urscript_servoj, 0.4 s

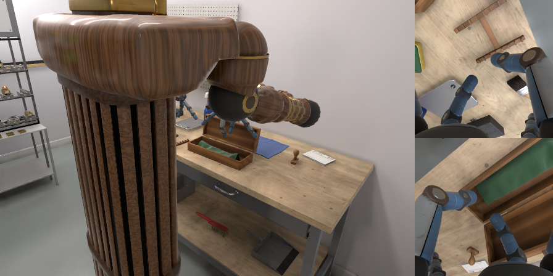R joints 4 72 -81 98 73 -100 74, 548 181 190, 0 0 -100, 96 29 0, 39, tips 0 -29 179, 146 0 157, 0 29 179, -146 0 157. L joints 90 78 -92 106 78 -92 33, 534 602 167, 0 -1 -100, -96 -29 1, 38, tips 0 29 179, 146 0 158, 0 -29 179, -145 0 159. Torso joints 465. Base. Camera -436 -684 724, 64 66 -40, 73 -69 3
servoj([0.0738, 1.2582, -1.4211, 1.7114, 1.2713, -1.7518, 1.2905]) # right
rq_move(205) # right
set_thumb([0.000, -0.029, 0.179]) # right
set_index([0.146, 0.000, 0.157]) # right
set_middle([0.000, 0.029, 0.179]) # right
set_ring([-0.146, 0.000, 0.157]) # right
servoj([1.5670, 1.3664, -1.6018, 1.8561, 1.3696, -1.5986, 0.5788]) # left
rq_move(206) # left
set_thumb([0.000, 0.029, 0.179]) # left
set_index([0.146, 0.000, 0.158]) # left
set_middle([0.000, -0.029, 0.179]) # left
set_ring([-0.145, 0.000, 0.159]) # left
set_torso([0.465])
set_base([0.000, 0.000, 0.0000])

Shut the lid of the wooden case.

servoj([0.0748, 1.2578, -1.4195, 1.7095, 1.2744, -1.7531, 1.2874]) # right
set_middle([0.000, 0.030, 0.179]) # right
servoj([1.5887, 1.3870, -1.5889, 1.7908, 1.3826, -1.5951, 0.4934]) # left
set_ring([-0.146, 0.000, 0.158]) # left
set_torso([0.464])
set_base([0.000, 0.000, -0.0001])
